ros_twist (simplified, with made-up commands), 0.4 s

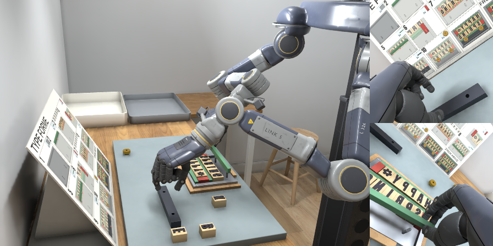R 409 -65 88, 11 -7 -99, 99 1 11, 5, tips 15 36 124, 24 55 125, 6 56 125, -10 42 56, -22 42 51. L 599 156 86, 14 0 -99, -99 -1 -14, 20, tips 15 -22 124, 15 -71 126, 6 -44 74, -10 -40 66, -21 -39 60. Base. Camera 756 858 518, -25 -90 -35, -97 26 3

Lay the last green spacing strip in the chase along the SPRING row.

right_twist: {linear: {x: 0.001, y: 0.002, z: -0.050}, angular: {x: 0.02, y: -0.01, z: -0.02}}
right_gripper: {position: 0.000}
right_thumb: {thumb_x: 0.000, thumb_y: 0.000, thumb_z: 0.000}
right_index: {index_x: 0.000, index_y: 0.000, index_z: 0.000}
right_middle: {middle_x: 0.000, middle_y: 0.000, middle_z: 0.000}
right_ring: {ring_x: 0.000, ring_y: 0.000, ring_z: 0.000}
right_little: {little_x: 0.000, little_y: 0.000, little_z: 0.000}
left_twist: {linear: {x: 0.000, y: 0.000, z: 0.000}, angular: {x: 0.00, y: 0.00, z: 0.00}}
left_gripper: {position: 0.020}
left_thumb: {thumb_x: 0.000, thumb_y: 0.000, thumb_z: 0.000}
left_index: {index_x: 0.000, index_y: 0.000, index_z: 0.000}
left_middle: {middle_x: 0.000, middle_y: 0.000, middle_z: 0.000}
left_ring: {ring_x: 0.000, ring_y: 0.000, ring_z: 0.000}
left_little: {little_x: 0.000, little_y: 0.000, little_z: 0.000}
cmd_vel: {linear: {x: 0.000, y: 0.000}, angular: {z: 0.000}}
